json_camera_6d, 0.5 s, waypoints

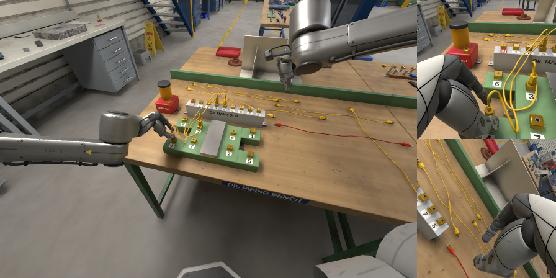R 269 -188 572, 31 67 68, 4 -72 69, 12, tips 15 31 135, 17 71 136, 7 47 80, -11 43 71. L -145 -27 643, 52 46 72, 22 74 -63, 10, tips 15 -31 134, 16 -68 135, 7 -47 80, -11 -44 71. Base. Head -9 46. Camera 535, 0 -69 -72
{"right": {"position": [0.269, -0.188, 0.572], "rotation": [-0.950, 0.191, 0.247, 0.036, -0.720, 0.693], "gripper": 0.012, "thumb": [0.015, 0.031, 0.135], "index": [0.017, 0.071, 0.136], "middle": [0.007, 0.047, 0.080], "ring": [-0.011, 0.043, 0.071]}, "left": {"position": [-0.145, -0.027, 0.643], "rotation": [0.825, -0.490, -0.283, 0.222, 0.740, -0.635], "gripper": 0.010, "thumb": [0.015, -0.031, 0.134], "index": [0.016, -0.068, 0.135], "middle": [0.007, -0.047, 0.080], "ring": [-0.011, -0.044, 0.071]}, "base": [0.000, 0.000, 0.000], "head": [-0.151, 0.801]}

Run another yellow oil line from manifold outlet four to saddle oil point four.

{"right": {"position": [0.269, -0.188, 0.572], "rotation": [-0.950, 0.191, 0.247, 0.036, -0.720, 0.693], "gripper": 0.012, "thumb": [0.015, 0.031, 0.135], "index": [0.017, 0.071, 0.136], "middle": [0.007, 0.047, 0.080], "ring": [-0.011, 0.043, 0.071]}, "left": {"position": [-0.146, -0.032, 0.639], "rotation": [0.825, -0.490, -0.283, 0.222, 0.740, -0.634], "gripper": 0.009, "thumb": [0.016, -0.032, 0.135], "index": [0.016, -0.068, 0.136], "middle": [0.007, -0.046, 0.079], "ring": [-0.011, -0.044, 0.071]}, "base": [0.000, 0.000, 0.000], "head": [-0.152, 0.801]}
